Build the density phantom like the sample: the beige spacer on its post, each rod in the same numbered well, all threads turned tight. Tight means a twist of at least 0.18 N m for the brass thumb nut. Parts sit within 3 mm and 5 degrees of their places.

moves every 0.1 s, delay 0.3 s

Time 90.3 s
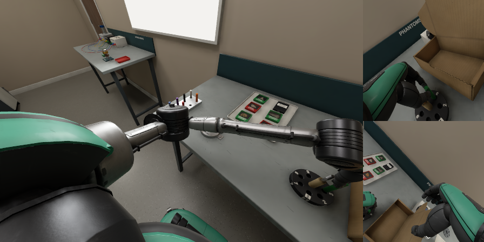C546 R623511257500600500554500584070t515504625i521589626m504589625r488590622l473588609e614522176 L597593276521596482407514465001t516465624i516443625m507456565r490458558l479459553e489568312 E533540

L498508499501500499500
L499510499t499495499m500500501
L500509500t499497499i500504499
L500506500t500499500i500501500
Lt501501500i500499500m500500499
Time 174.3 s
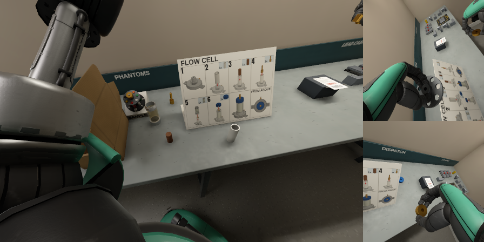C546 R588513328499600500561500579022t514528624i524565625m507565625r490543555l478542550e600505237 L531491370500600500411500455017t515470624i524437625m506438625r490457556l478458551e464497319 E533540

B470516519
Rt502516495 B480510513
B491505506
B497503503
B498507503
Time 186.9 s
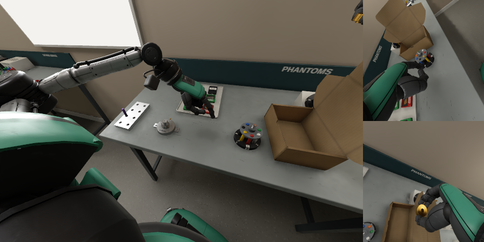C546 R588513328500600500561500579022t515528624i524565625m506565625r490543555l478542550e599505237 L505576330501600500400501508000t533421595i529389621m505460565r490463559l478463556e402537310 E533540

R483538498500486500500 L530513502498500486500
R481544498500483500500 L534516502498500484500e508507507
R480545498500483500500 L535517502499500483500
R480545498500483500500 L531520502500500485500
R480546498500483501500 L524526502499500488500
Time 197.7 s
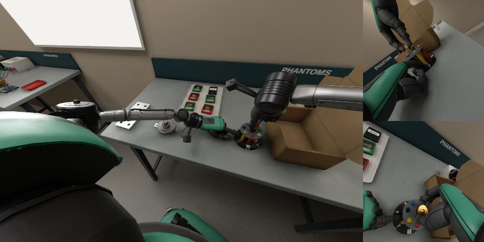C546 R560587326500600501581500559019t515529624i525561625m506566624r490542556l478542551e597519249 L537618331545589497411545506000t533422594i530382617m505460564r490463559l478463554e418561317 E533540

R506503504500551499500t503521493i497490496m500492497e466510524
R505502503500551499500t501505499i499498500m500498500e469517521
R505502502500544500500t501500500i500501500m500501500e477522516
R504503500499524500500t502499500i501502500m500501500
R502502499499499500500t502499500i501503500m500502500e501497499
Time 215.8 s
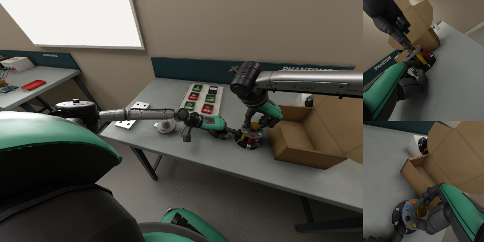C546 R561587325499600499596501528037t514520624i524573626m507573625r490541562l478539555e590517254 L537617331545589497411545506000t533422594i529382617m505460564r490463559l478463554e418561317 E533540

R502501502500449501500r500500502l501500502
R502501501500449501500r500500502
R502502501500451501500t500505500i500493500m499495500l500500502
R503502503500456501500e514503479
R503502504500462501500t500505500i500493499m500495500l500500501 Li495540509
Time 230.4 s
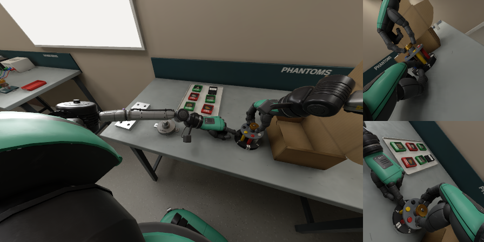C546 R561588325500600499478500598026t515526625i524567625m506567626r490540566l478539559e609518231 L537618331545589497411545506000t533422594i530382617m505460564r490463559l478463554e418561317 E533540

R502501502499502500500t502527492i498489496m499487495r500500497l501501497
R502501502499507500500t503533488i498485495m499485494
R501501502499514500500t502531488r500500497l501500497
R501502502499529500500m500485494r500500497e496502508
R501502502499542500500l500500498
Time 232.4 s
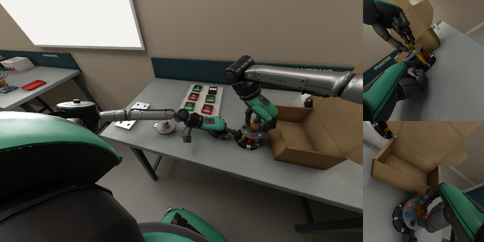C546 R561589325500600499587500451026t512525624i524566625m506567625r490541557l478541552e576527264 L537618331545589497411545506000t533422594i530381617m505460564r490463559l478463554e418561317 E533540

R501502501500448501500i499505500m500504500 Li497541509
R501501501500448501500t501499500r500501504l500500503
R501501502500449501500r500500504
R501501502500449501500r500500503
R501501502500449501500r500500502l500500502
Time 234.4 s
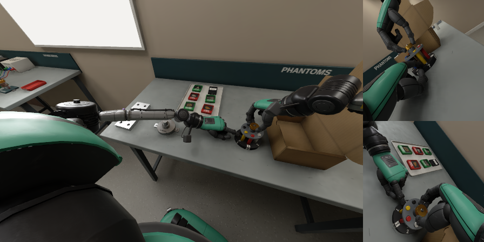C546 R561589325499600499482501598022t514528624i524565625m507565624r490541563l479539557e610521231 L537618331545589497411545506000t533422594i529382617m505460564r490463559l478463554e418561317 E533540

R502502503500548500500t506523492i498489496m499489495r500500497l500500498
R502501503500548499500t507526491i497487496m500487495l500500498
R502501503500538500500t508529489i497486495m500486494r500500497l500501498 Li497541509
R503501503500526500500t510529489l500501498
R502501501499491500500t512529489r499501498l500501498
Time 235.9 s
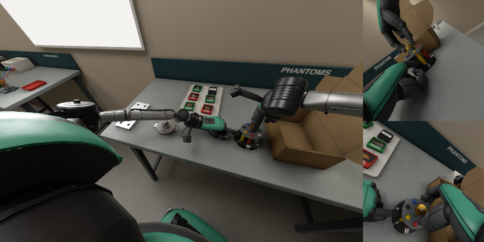C546 R561589325500600501560500580020t511529624i523565625m505564624r490542556l478542551e602520243 L537618331545589497411545506000t533422594i530382617m505460564r490463559l478463554e418561317 E533540

R500501503500507500500t515529488
R501501502500499500500
hold
hold
hold
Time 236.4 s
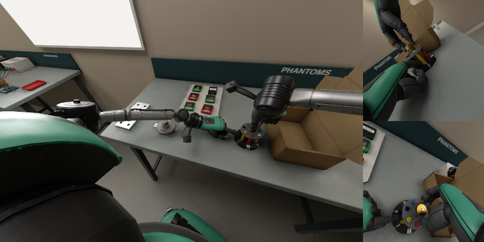C546 R561589325500600501570499572020t510529623i523565625m505564624r490543556l478542551e600520245 L537618331545589497411545506000t533422594i530381617m505460564r490463559l478463554e418561317 E533540

Rt515529488
Rt514525491i498486495m500490496
R501501503499500501500t506511498i499494499m500496499
Rt499500500i500501500m500501500
R501501503499499501500t500499500m500501500
R501501503499498500500t501499500i500502500m500502500
R501493502t502498500i500502500m500502500 L494518501
R501481502t502496500i500504500m500504500r500500501 L492512502
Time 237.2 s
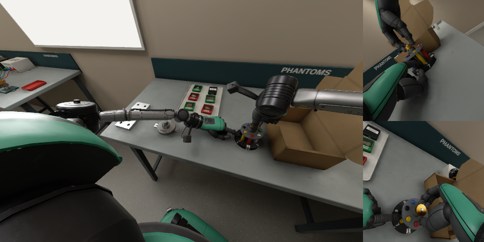C546 R561589325500600500568500573023t509527624i524566625m505565624r490543556l478542551e601520245 L537618331545589497411545506000t533422594i530381617m505460564r490463559l478463554e418561317 E533540

R501466503t503489500i500510500m500510500r500497503l500499501 L486503504
R501455502t503491500r500498506l501498505 L478493506
R499458501i500505500m501506500r500499504l500498504 L472485507i495535506
R499470501t502499500m501502500r500500503l500500504 L472479507i497521503
R500484500m501501501r500500502l500499504 L479475507i501483498
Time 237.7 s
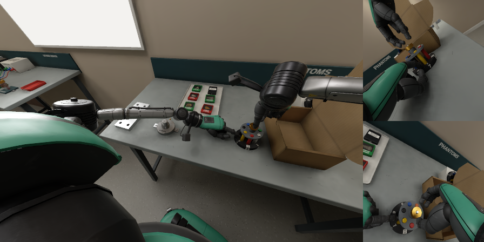C546 R561578325500600500567501574039t512519624i524574625m505573624r490541558l478541551e600514242 L534615331542591497409542506000t533422594i530391621m505460564r490463559l478463554e414557316 E533540

R501495499r500500502l501499504 L486482504i502476496
Rr500500502 L493491502
Rr500500502 Li501490497
Rr500500502l500500501 Li501495498
Rr500500502
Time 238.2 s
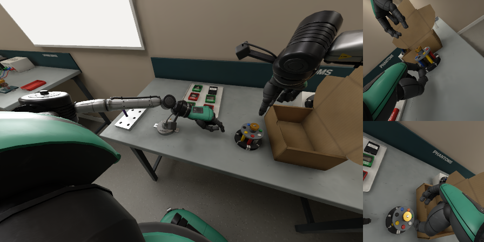C546 R561566325500600499567501574045t515517624i524577625m507577625r490540563l479539559e600511240 L523605334538593498408538507000t533422595i528395623m505460564r490463559l478463554e406549312 E533540

hold
R500500500
R499499500
R498499499 L500501499
R498499499
R499499499
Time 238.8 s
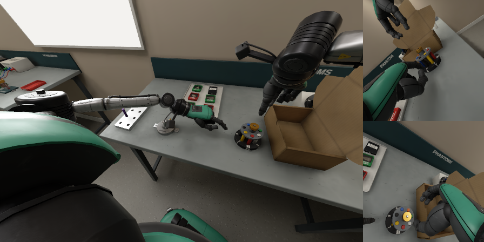C546 R561566325500600499567501574045t515517624i524577625m507577625r490540566l479539560e600511240 L522605334537593498408537507000t533422595i529390621m505460564r490463559l478463554e406549312 E533540

hold
hold
hold
hold
hold
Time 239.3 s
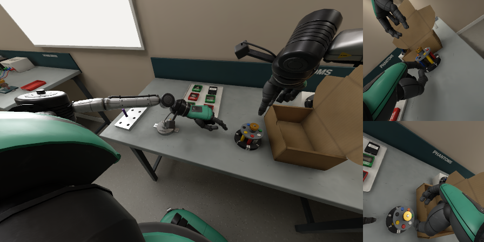C546 R560566324500600499567501574045t515517624i524577625m507577625r490540566l479539560e600511240 L523605334537593497408538507000t533422595i529390621m505460564r490463559l478463554e406549312 E533540

hold
hold
hold
hold
hold
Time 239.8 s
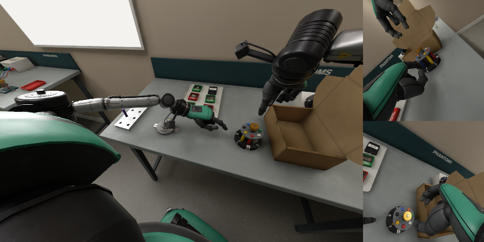C546 R560566324500600499567501574045t515517624i524577625m507577625r490540566l479539560e600511240 L522605334537593497408537507000t533422595i529390621m505460564r490463559l478463554e406549312 E533540

hold
hold
hold
hold
hold
hold
hold
hold
hold
hold
L500500500
done
